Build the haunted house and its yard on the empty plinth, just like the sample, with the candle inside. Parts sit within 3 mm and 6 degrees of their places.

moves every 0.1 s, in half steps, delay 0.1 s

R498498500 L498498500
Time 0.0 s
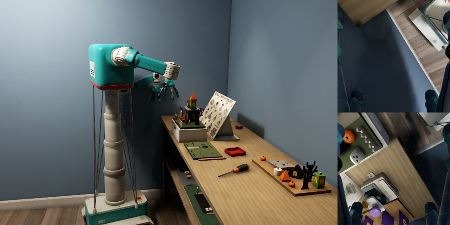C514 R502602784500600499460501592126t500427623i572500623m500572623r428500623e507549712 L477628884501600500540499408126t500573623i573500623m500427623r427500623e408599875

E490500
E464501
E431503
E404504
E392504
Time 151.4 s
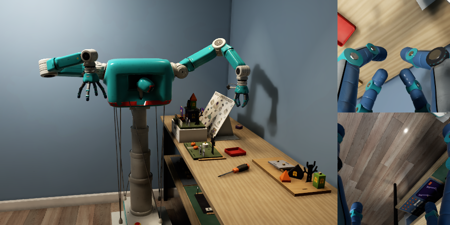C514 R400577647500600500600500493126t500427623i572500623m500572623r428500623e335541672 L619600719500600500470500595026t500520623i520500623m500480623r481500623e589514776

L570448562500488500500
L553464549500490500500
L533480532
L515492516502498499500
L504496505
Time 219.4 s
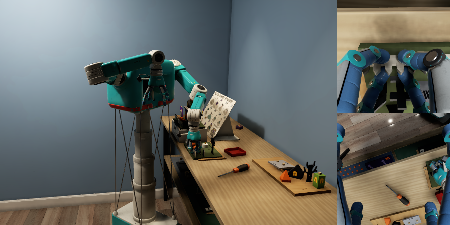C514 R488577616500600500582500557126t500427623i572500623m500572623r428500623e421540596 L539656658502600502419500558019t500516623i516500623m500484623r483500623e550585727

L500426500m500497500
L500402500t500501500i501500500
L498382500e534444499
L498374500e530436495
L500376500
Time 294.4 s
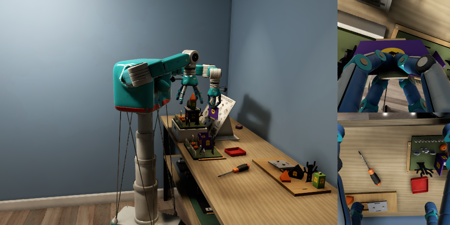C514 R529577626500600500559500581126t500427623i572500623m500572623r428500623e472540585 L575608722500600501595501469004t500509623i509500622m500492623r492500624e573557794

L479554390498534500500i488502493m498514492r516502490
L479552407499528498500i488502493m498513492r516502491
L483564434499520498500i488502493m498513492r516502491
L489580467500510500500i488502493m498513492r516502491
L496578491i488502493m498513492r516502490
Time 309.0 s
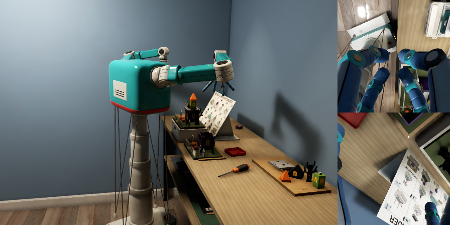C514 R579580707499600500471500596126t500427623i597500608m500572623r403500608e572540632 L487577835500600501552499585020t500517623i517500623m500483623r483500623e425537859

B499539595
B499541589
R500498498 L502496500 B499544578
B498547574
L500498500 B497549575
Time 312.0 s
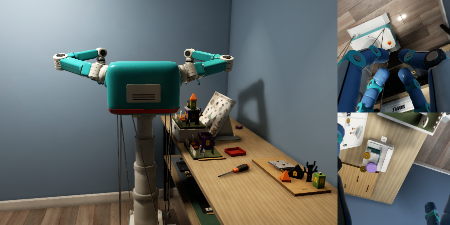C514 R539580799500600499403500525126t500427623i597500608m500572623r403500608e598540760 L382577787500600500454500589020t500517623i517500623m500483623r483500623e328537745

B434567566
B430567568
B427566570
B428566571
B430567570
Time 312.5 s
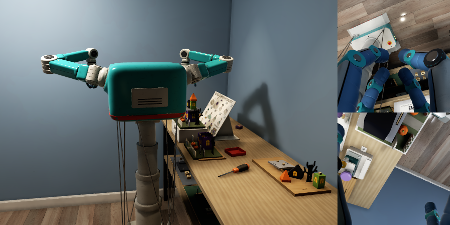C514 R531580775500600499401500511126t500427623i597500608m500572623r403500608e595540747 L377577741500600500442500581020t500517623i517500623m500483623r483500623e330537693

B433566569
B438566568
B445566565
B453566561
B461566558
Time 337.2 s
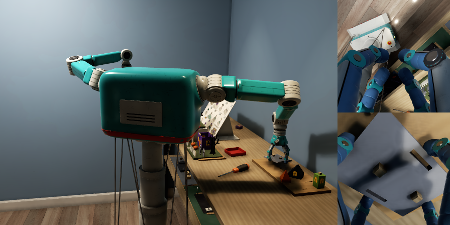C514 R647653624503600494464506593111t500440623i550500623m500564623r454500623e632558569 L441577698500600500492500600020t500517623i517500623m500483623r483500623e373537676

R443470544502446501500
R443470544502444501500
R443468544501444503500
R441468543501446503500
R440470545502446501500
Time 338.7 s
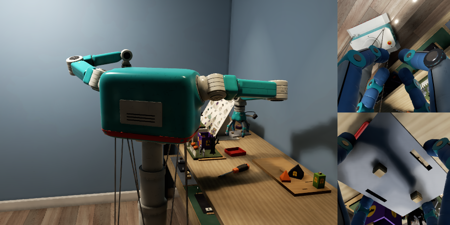C514 R601630661500600500407500464111t500440623i550500623m500564623r454500623e628559597 L441577698500600500492500600020t500517623i517500623m500483623r483500623e373538676

R443490544499444502500
R444496542499444502500i480501498m500478502r519501497
R443498544499446502500
R443500544500446500500
R443504544500444500500
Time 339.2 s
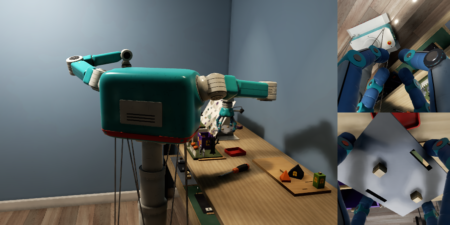C514 R585628674498600498437498422111t500440623i550500623m500564623r454500623e621562612 L441577698500600500492500600020t500517623i517500623m500483623r483500623e373538676

R443504544500444500500
R443506544497444501500
R443508544497446501500
R443510544500446500500
R446516541500448500500
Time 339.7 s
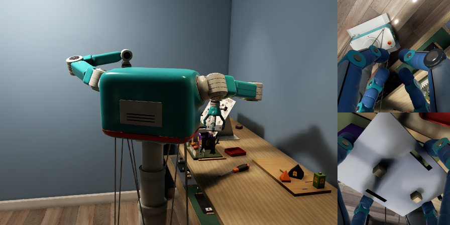C514 R570631686499600496485495401111t500440623i550500623m500564623r454500623e608565628 L441577698500600500492500600020t500517623i517500623m500483623r483500623e373538676

R463522528500460500500
R479524515500476500500
R489518506500488500500
R493508501
R496502500
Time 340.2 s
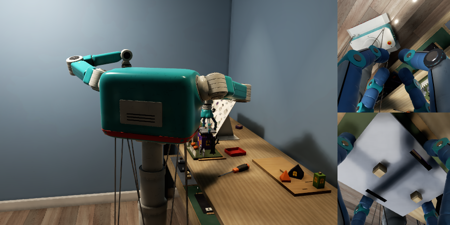C514 R561637693500600494517495402111t500440623i550500623m500564623r454500623e597569636 L441577698500600500492500600020t500517623i517500623m500483623r483500623e373538676

R498500499
hold
hold
hold
R499500497
R497504497
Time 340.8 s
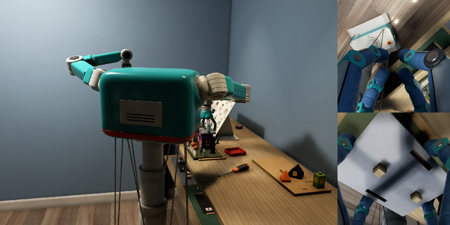C514 R560637694500600495517495402111t500440623i550500623m500564623r454500623e597569636 L441577698500600500492500600020t500517623i517500623m500483623r483500623e373538676

R497504497t500515501i480501498m500479502r519501497
R496504498
R498504499
R499506497
R501506498i480501498r519501497
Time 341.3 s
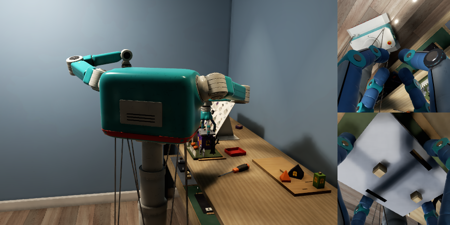C514 R560639694500600495517495402111t500440623i550500623m500564623r454500623e596570636 L441577698500600500492500600020t500517623i517500623m500483623r483500623e373538676

R500508500i480501498r519501497
R498510499i480501498r519501497
R499512497i480501498m500479502r519501497
R501508498i480501498r519501497
Ri480501498r519501497
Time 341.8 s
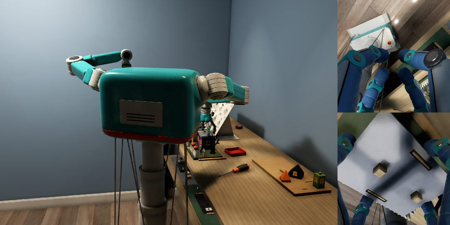C514 R560643693500600495517495402111t500440623i550500623m500564623r454500623e595572636 L441577698500600500492500600020t500517623i517500623m500483623r483500623e373538676

Ri480501498r519501497
Ri480502498r519502497
Ri480502498r519502497
Ri480502498r519502497
Ri480502498r519502497
Ri480502498r519502497
R498502499i480502498r519502497e500492500
R496502498i480502498r519502497e497494503
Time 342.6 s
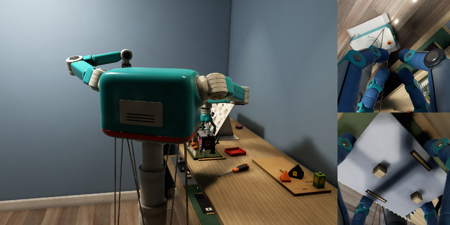C514 R560643693500600495517495402111t500440623i550500623m500564623r454500623e595572636 L441577698500600500492500600020t500517623i517500623m500483623r483500623e373538676

Ri480502498r519502497e498502499
Ri480502498r519502497
Ri480502498r519502497
Ri480502498m500480502r519502497
Ri480502498r519502497
Ri480502498r519502497
Ri480502498r519502497
Ri480502498r519502497
Ri480502498r519502497
Ri480503498r519502497
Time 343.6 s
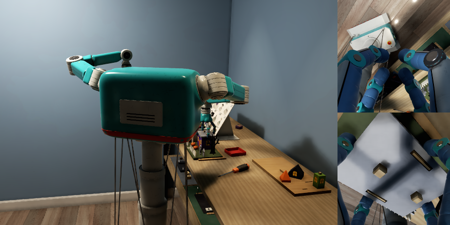C514 R559643693500600495517495402111t500440623i550500623m500565623r454500623e595571636 L441577698500600500492500600020t500517623i517500623m500483623r483500623e373537676

Rt500508501i489501500m500489502r511501499
Rt500501500i499500500m500499500r501500500
Rt500499500i501500500m500501500r499500500
Rt500497500i502500500m500502500r497500500
Rt500496500i503500500m500503500r497500500
Rt500494500i511500500m500506501r489500500
Rt500493500i515500500m500506501r480500500
Rt500496500m500503501
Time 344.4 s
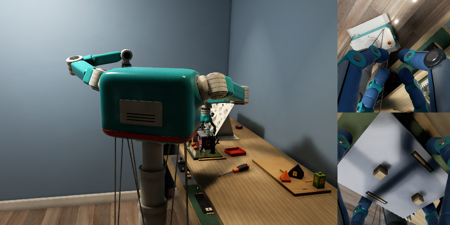C514 R559643693500600495517495402121t500435623i555500623m500570622r449500623e595571636 L441577698500600500492500600020t500517623i517500623m500483623r483500623e373537676

hold
Rt500501500m500496500
Rm500495500
hold
R499486497
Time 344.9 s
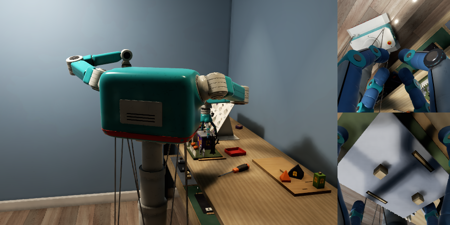C514 R559643693500600495517495402124t500432623i568500623m500569623r432500623e595571636 L441577698500600500492500600020t500517623i517500623m500483623r483500623e373537676

R499466497
R508448490501506498500t500508500i493500500m500493500r507500500
R523444475501516498500t500512500i489500500m500488500r512500500
R542452455502528501500t500511500i489500500m500488500r511500500
R563468431501542503500t500507500i489500500m500489500r511500500
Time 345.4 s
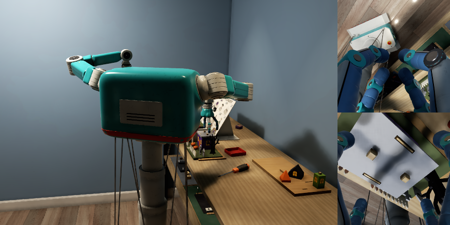C514 R563633690501600495509495400106t500440623i560500624m500560623r440500624e600567634 L441577698500600500492500600020t500517623i517500623m500483623r483500623e373537676

R578480415500552500500t500505500i489500500m500488500r511500500
R585484410500558500500t500504500i489500500m500488500r511500500
R584488411500558500500t500505500i490500500m500490500r510500500
R584494411500558500500t500507500i496500500m500495500r504500500e561474400
R587500410500558500500t500508500i496500500m500497500r504500500e551470398
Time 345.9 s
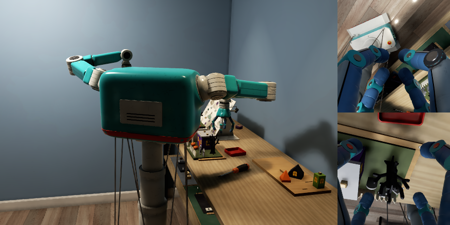C514 R584629667499600497459497409083t500448623i545500623m500545623r454500623e621562611 L441577698500600500492500600020t500517623i517500623m500483623r483500623e373537676

R585506410500558500500t500498500m500497500e542472394
R585510410500558500500t500501500i491500499m500491499r509500499e532466396
R584514411500558500500t500504500i499500500m500499500r501500500e522464399 Le499506502
R584516411500558500500t500505500i496500500m500496500r504500500
R586516412501556498500t500502500i503500500m500504500r497500500
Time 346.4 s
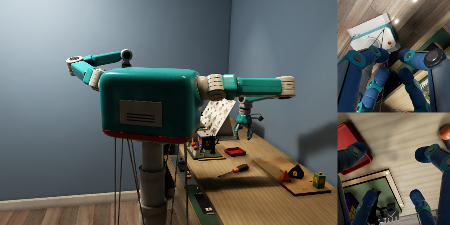C514 R608631643498600499417497444072t500454623i540500623m500539623r460500623e631553583 L441577698500600500492500600020t500517623i517500623m500483623r483500623e373538676

R584518411501556498500t500502500m500503500
R586516412500558500500
R586516412500558500500
R586516412499558497500
R586518412499558497500
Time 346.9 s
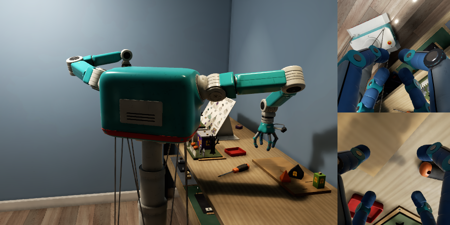C514 R631637619498600500400499495072t500457623i542500623m500542623r457500623e631542561 L441577698500600500492500600020t500517623i517500623m500483623r483500623e373538676

R585518410500558500500
R583516413500556500500
R583516415499554497500
R571512428499546497500
R551508445500534500500
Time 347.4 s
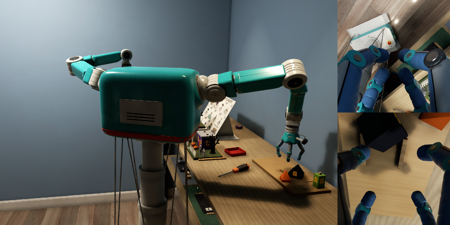C514 R654642595500600500411500546072t500457623i543500623m500542623r457500623e628535553 L441577698500600500492500600020t500517623i517500623m500483623r483500623e373538676

R532504465500522500500
R513502484
hold
R498498499500500500500
hold
hold
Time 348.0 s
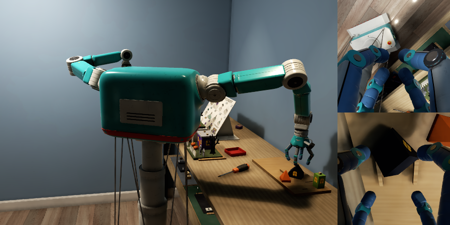C514 R659643589500600500419500558072t500457623i543500623m500542623r457500623e628535552 L441577698500600500492500600020t500517623i517500623m500483623r483500623e373538676

R497522501
R495548502
R495560502
R497556501
R499544497
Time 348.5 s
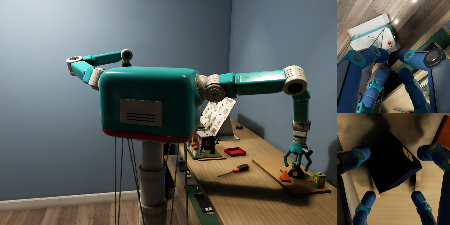C514 R658653590500600500419500558072t500457623i543500623m500542623r457500623e629542554 L441577698500600500492500600020t500517623i517500623m500483623r483500623e373538676

R499528497
R500514500
hold
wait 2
Rt500505500i495500500m500495500r505500501
hold
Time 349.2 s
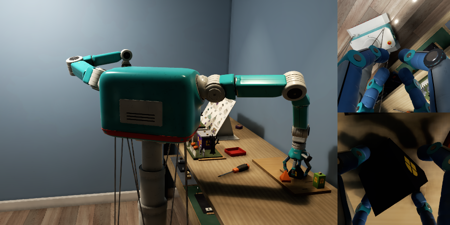C514 R658659590500600501419500558072t500457623i543500623m500542623r458500623e630547555 L441577698500600500492500600020t500517623i517500623m500483623r483500623e373538676

Rt500505500i495500500m500495500
Rt500505500i495500500m500495500r505500500
Rt500505500i495500500m500495500r505500500
Rt500506500i495500500m500495500r505500500
Rt500500499i495500500m500501500r505500500
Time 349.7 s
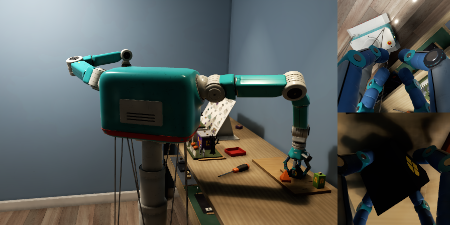C514 R659658590501600501419500558060t500463624i536500623m500537623r460500623e630547555 L441577698500600500492500600020t500517623i517500623m500483623r483500623e373538676

Ri495500500m500500499r505500500
Ri495500500r505500500
Ri500500499m500499500r505500500
Ri501500500m500500501r505500500
Rt500500501r505500500
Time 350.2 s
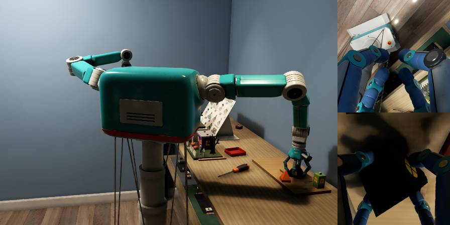C514 R659658590501600501419500558061t500463623i532500623m500538623r463500623e630547555 L441577698500600500492500600020t500517623i517500623m500483623r483500623e373538676

Rr506500500
hold
Rr506500500
Rr506500500
hold
Rr506500500
Rr506500500
Rr506500500
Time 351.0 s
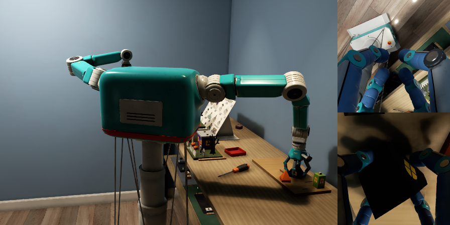C514 R658659590500600500419500558062t500463624i532500623m500538624r470500624e630548555 L441577698500600500492500600020t500517623i517500623m500483623r483500623e373538676

Rr506500500
Rt500503499i496500499m500496499r504500499
Rt500508498i490500497m500489497r509500496
Rt500512497i484500495m500484496r514500494
R497486501t500512497i483500495m500483496r515500494
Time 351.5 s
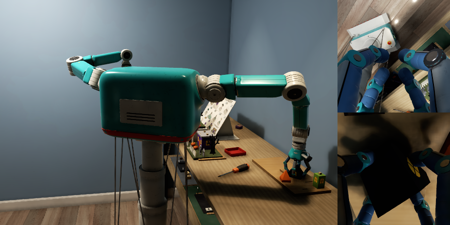C514 R658659590500600500419500558058t500464623i532500623m500536623r475500623e630548555 L441577698500600500492500600020t500517623i517500623m500483623r483500623e373538676

R494466504500502500500m500484496
R481456520500506500500
R458458543500510500500
R441464564499512502500
R426466580499516502500
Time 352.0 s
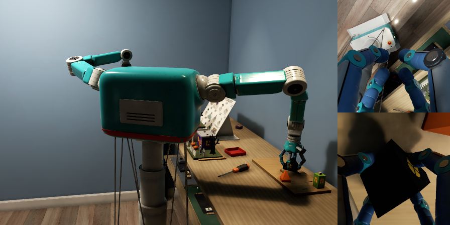C514 R652651596500600500422500562057t500465623i532500623m500535623r475500623e630542555 L441577698500600500492500600020t500517623i517500623m500483623r483500623e373538676

R418468588500518500500
R415468590500518500500e506508537
R416468589499520502500e508518542 Le499496497
R415466590499520502500e508526544
R417468587499520502500
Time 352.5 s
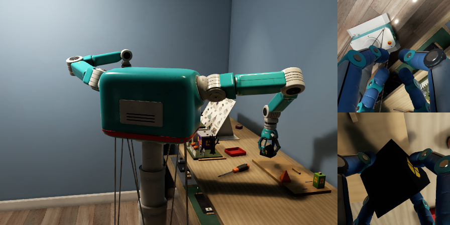C514 R630642621500600500433500574057t500465623i532500623m500535623r475500623e631544562 L441577698500600500492500600020t500517623i517500623m500483623r483500623e373538676

R416468589500518500500
R415466590500518500500
R416466589500520500500
R418468589500520500500
R418468589500518500500
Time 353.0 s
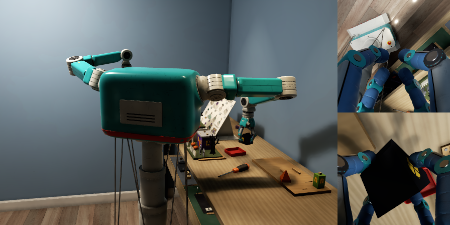C514 R608634646500600500448501585057t500465623i532500623m500535623r475500623e632553580 L441577698500600500492500600020t500517623i517500623m500483623r483500623e373538676

R418466588499518502500e472524599
R416466589501518503500e465516600
R415472590502518501500
R416480589500520500500
R415488590500520500500
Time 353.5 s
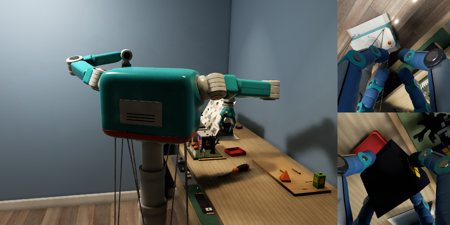C514 R585627671500600500463500593057t500465623i531500623m500535623r475500623e624560607 L441577698500600500492500600020t500517623i517500623m500483623r483500623e373538676

R415500590500518500500
R417506587501518498500
R422510580503516499500
R437514563502514501500
R462516539502510501500
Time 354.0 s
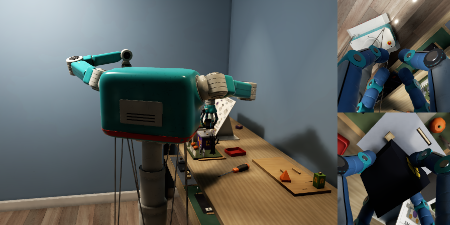C514 R563629694500600499479501598057t500465623i532500623m500535623r475500623e603566632 L441577698500600500492500600020t500517623i517500623m500483623r483500623e373537676

R483516519
R492510508
R495504502
hold
hold
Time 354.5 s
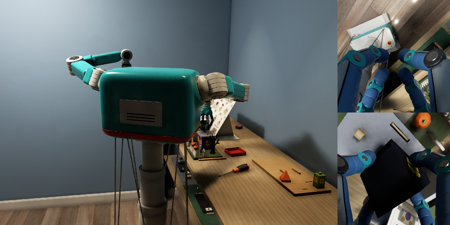C514 R559632699500600500483500598057t500465623i531500623m500535623r475500623e595568637 L441577698500600500492500600020t500517623i517500623m500483623r483500623e373537676

R501498498
hold
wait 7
R501498498m499485496r513499495
R503502499m499485496
R503504499m499485496
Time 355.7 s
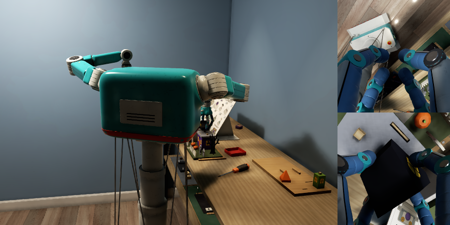C514 R560633699500600500482500598057t500465623i531500623m500535623r475500623e595568637 L441577698500600500492500600020t500517623i517500623m500483623r483500623e373538676

R503502499m499485496
R501504498m499485496
R501506498i484499495m499485496r513499495
R499506497i484499495m498485496r513499495
R499508497i484499495m498485496r513499495
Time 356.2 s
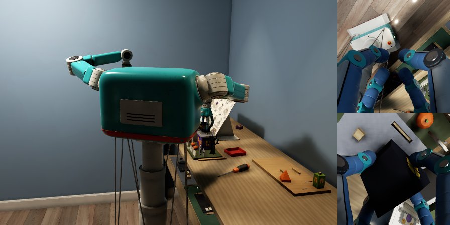C514 R560635699500600500482500598057t500465623i531500623m500535623r475500623e595569637 L441577698500600500492500600020t500517623i517500623m500483623r483500623e373538676

R499512497i484499495m498485496r513499495e497502501
R499512497i484499495m498485496r513499495e497500501
R498504499i484499495m498485496r513499495
Ri484499495m498485496r513499495
Ri484499495m498485496r513499495
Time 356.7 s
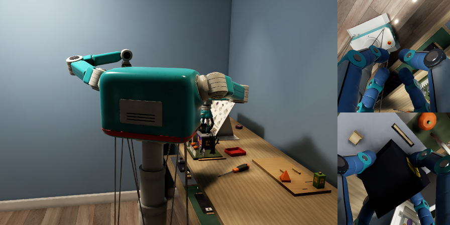C514 R560638699500600500482500598057t500465623i531500623m500535623r475500623e595570637 L441577698500600500492500600020t500517623i517500623m500483623r483500623e373537676

Ri484499495m498484496r513499495
R501500498t500508497i488499496m499488497r510499496
Rt500503499i496500499m500496499r503500499
Rt500499500i501500500m500501500r499500500
Rt500498500i502500500m500502500r498500500
Rt500497500i503500500m500503500r497500500
Rt500496500i504500500m500504500r496500500
Rt500494500i507500500m500506500r486500500
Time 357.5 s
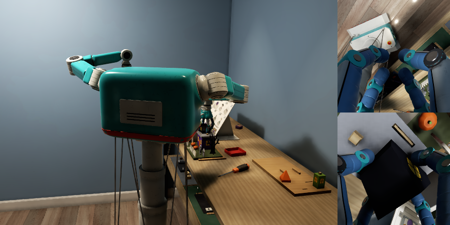C514 R560638699500600500482500598063t500462623i534500623m500538623r472500623e595570637 L441577698500600500492500600020t500517623i517500623m500483623r483500623e373537676

Rt500497500m500503500
Rm500501500
hold
R498492499
R499472497
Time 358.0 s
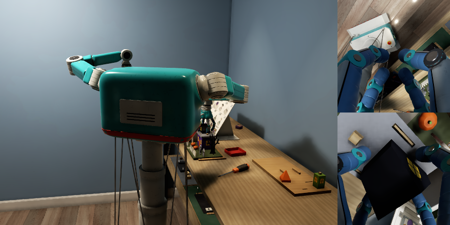C514 R560638699500600500482500598070t500458623i540500623m500542623r459500623e595570637 L441577698500600500492500600020t500517623i517500623m500483623r483500623e373537676

R501450498t500504500i496500500m500496500r504500500
R505436493t500512500i488500500m500488500r512500500
R511432483m500488500
R529450462t500502500i497500500m500496500r503500500
R549476438t500505499i491500498m500491498r509500498
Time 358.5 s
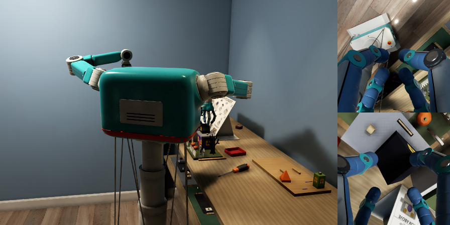C514 R562624697500600500482500598050t500468623i531500623m500532623r468500623e599564636 L441577698500600500492500600020t500517623i517500623m500483623r483500623e373537676

R570494414t500501500i498500500m500498500r502500500
R582502402t500506499i492500498m500493498r508500498e585488410
R584508396t500501501i501500501m500500501r500500501e581484397
R585508394t500502500i497500500m500497500r503500500e570482393
R584508396500498500500t500505499i492500498m500492498r508500498
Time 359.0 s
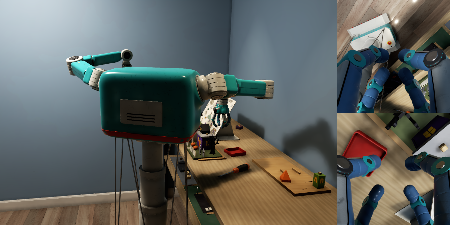C514 R582624672500600500482499598043t500471623i527500622m500527622r473500622e619561615 L441577698500600500492500600020t500517623i517500623m500483623r483500623e373538676

R586508397t500500501i502500500m500501500r498500500
R583508398t500499501i504500501m500503501
R586508397t500497501
R584508396i503500501r497500501
R586508397
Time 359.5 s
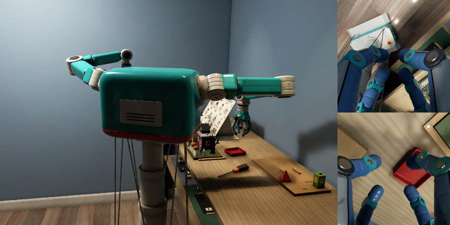C514 R605627644500600501482499598043t500472623i528500623m500528623r472500622e631553583 L441577698500600500492500600020t500517623i517500623m500483623r483500623e373537676

R585508399
R586508397
R586510397
R586510397500498500500
R586508397
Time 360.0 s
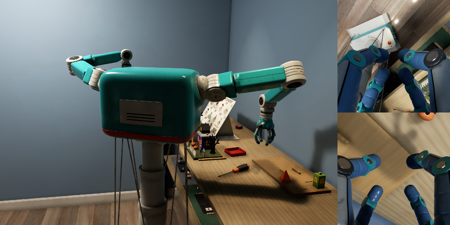C514 R629630616499600500481500598044t500471623i528500623m500528623r471500623e629537558 L441577698500600500492500600020t500517623i517500623m500483623r483500623e373537676

R586508397
R585508399
R586508397
R586508397499498497500
R584508396
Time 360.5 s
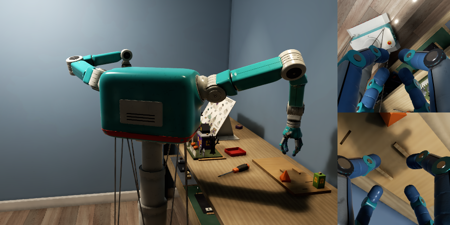C514 R652633588499600500481500598044t500471623i528500623m500528623r471500623e624526549 L441577698500600500492500600020t500517623i517500623m500483623r483500623e373537676

R582508400
R577508408
R560506427
R540504450
R519500475
